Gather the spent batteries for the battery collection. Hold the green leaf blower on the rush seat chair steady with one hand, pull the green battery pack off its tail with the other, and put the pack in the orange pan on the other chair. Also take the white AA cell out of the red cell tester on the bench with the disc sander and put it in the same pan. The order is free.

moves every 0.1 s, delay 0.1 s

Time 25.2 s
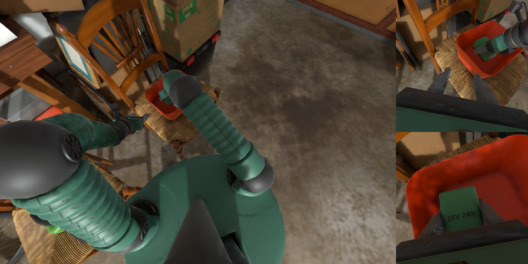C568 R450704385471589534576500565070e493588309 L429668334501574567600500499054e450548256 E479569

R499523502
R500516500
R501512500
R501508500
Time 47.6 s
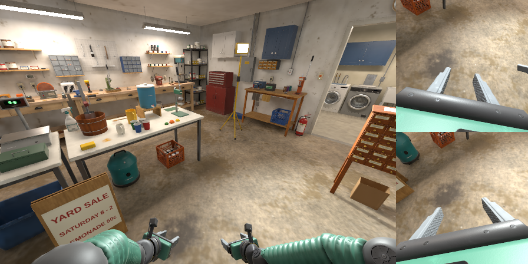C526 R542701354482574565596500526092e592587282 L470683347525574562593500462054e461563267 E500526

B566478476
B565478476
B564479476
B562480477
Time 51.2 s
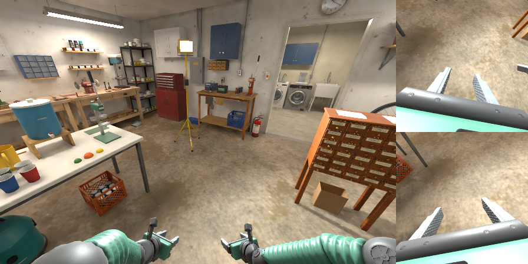C526 R541701355482574565597500526092e591588282 L470682347525574562593500462054e461563268 E500526

B547500500
B550500500
B553500500
B555500500
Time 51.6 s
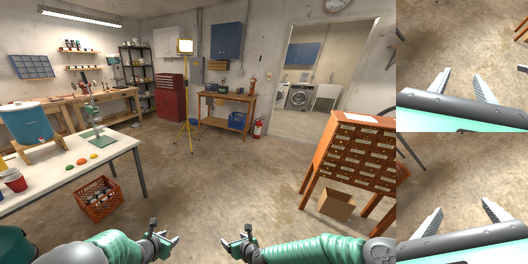C526 R541701355482574565597500526092e591588283 L470682347525574562593500462054e461563268 E500526

B557500499
B559500499
B561500500
B563500500
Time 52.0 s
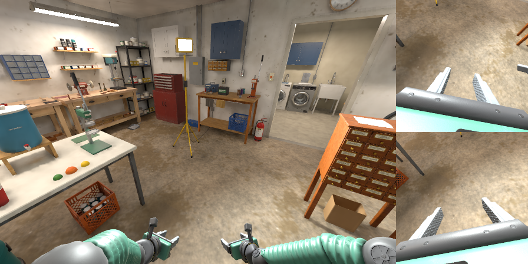C526 R542701355482574565597500526092e591587282 L470683347525574562593500462054e461563268 E500526

B564500500
B566500500
B568500499
B569500499
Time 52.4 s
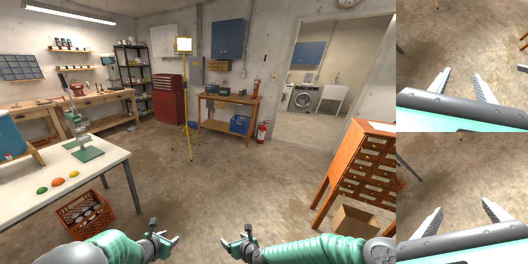C526 R542701355482574565597500526092e591587282 L470682347525574562593500462054e461563268 E500526

B570500500
B571500500
B571500500
B572500500
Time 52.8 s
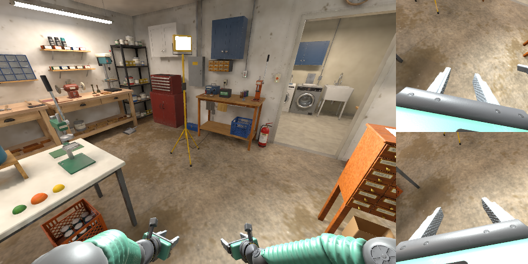C526 R542701355482574565597500526092e591587282 L470683347525574562593500462054e461563268 E500526

B573500499
B574500499
B574500500
B574500500
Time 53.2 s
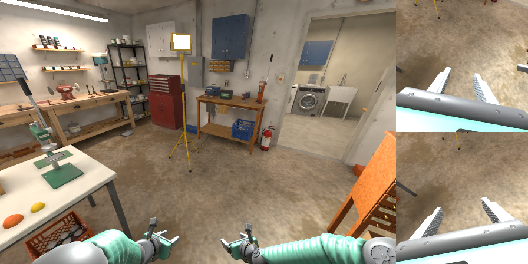C526 R542701355482574565597500526092e591587282 L470683347525574562593500462054e461563267 E500526

B574500500
B574500499
B574500499
B574500500
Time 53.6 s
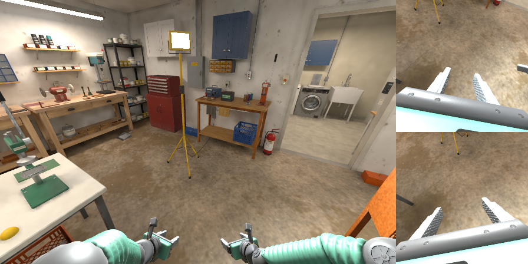C526 R542701354482574565597500526092e591587282 L470683347525574562593500462054e461563267 E500526

B573500500
B572500500
B571500500
B570500499
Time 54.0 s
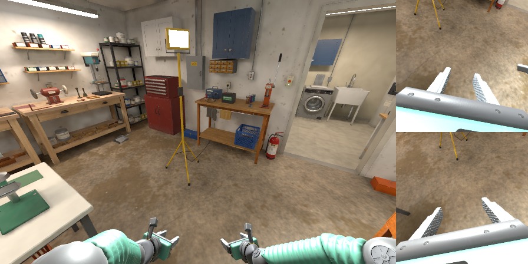C526 R541701354482574565596500526092e591587282 L470683347525574562593500462054e461563267 E500526

B569500499
B568500500
B567500500
B565500500
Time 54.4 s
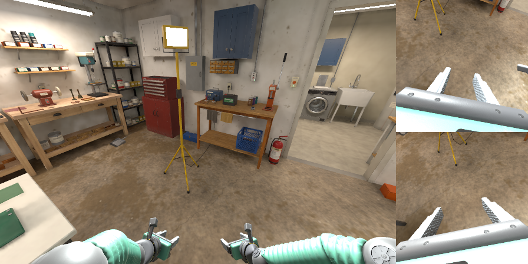C526 R541701354482574565596500526092e591587282 L470683347525574562593500462054e461563267 E500526

B563500500
B561500499
B560500499
B558500500
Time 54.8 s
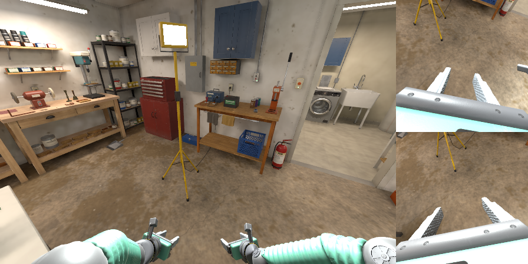C526 R542701354482574565597500526092e591587282 L470683347525574562593500462054e461563267 E500526

B555500500
B553500500
B551500500
B549500500
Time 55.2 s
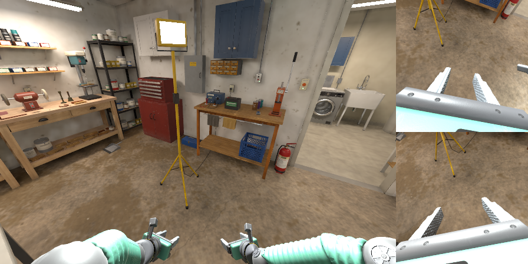C526 R541701354482574565596500526092e591587282 L470683347525574562593500462054e461563267 E500526

B546500500
B543500499
B540500499
B538500500
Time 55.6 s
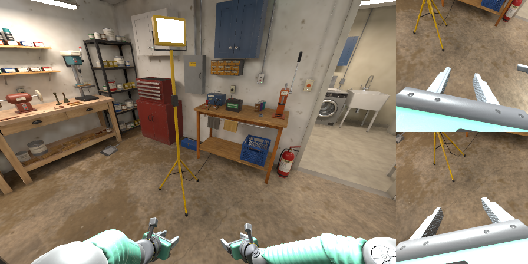C526 R542701354482574565596500526092e591587282 L470683347525575562593500462054e461563267 E500526

B535500500
B532500500
B529500500
B526500500
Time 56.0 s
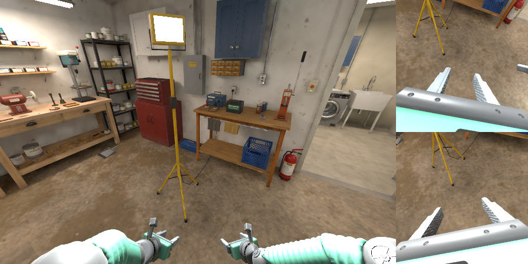C526 R541701354482574565596500526092e591587282 L470683347525575562593500462054e461563267 E500526

B523500500
B520500500
B516500500
B513500500
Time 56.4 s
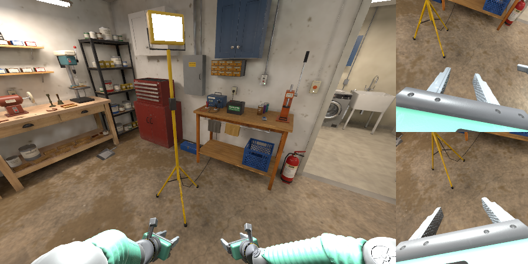C526 R541701354482574565596500526092e591587282 L470683347525575562593500462054e461563267 E500526

B510500500
B507500500
hold
B502500501
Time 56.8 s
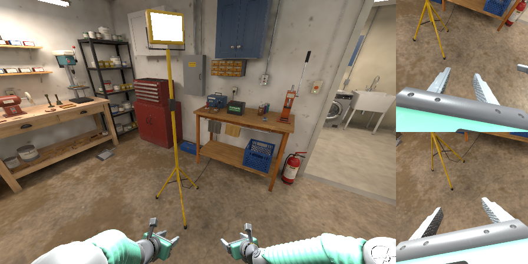C526 R541701354482574565596500526092e591587282 L470683347525574562593500462054e461563267 E500526

B505500503
B511500507
B517500512
B522500516
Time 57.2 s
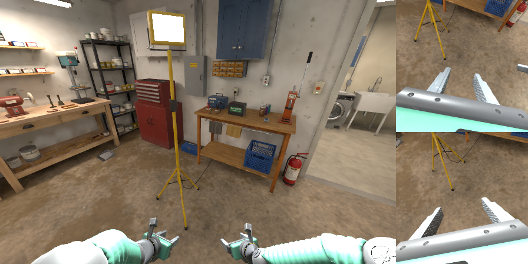C525 R541700355482574565597500526092e591588283 L470682347525574562593500462054e461563269 E500526

B528500520
B533501524
B538501527
B543501531
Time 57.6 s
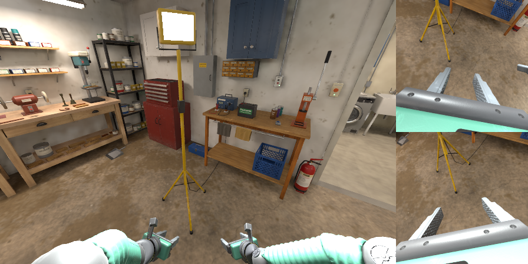C526 R541701355482574565597500526092e591588283 L470682347525574562593500462054e460563268 E500526

B547501534
B551502537
B556502540
B559502542
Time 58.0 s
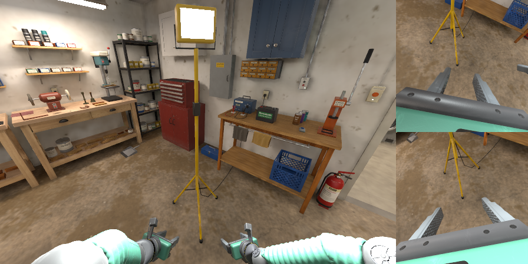C526 R541701355482574565597500526092e591588283 L469682347525574562593500462054e460563268 E500526

B562503544
B565503546
B567503548
B568503550
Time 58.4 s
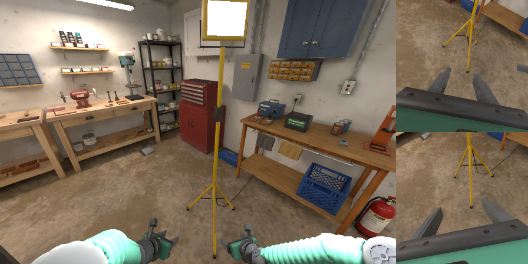C526 R541701355482574565597500526092e591587283 L469682347525574562593500462054e460563268 E500526

B570503550
B571503551
B571504551
B571504551
